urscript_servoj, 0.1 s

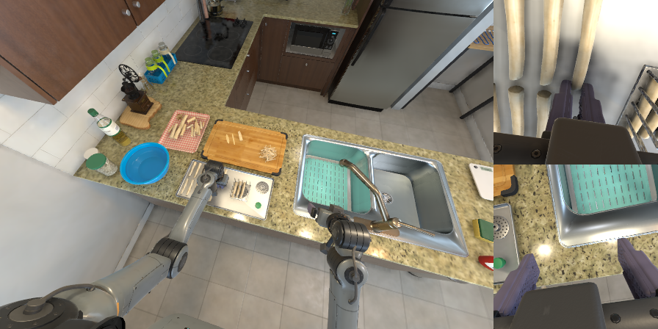R joints -14 4 -5 131 1 -87 5, 429 -231 1161, 50 0 -87, 0 -100 0, 94. L joints 13 0 -1 70 -1 -82 2, 497 237 930, 0 0 -100, 1 -100 0, 13. Torso joints 781. Base. Head 15 63. Camera 221 16 1814, 44 12 -89, 26 -97 0
servoj([-0.2388, 0.0783, -0.0831, 2.2826, 0.0228, -1.5177, 0.0893]) # right
rq_move(0) # right
servoj([0.2185, -0.0041, -0.0162, 1.2134, -0.0134, -1.4343, 0.0364]) # left
rq_move(220) # left
set_torso([0.781])
set_base([0.000, 0.000, 0.0000])
set_head([0.2607, 1.0985])

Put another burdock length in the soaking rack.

servoj([0.1539, -0.0122, -0.0617, 1.4116, 0.0065, -1.5405, 0.0627]) # left
rq_move(225) # left
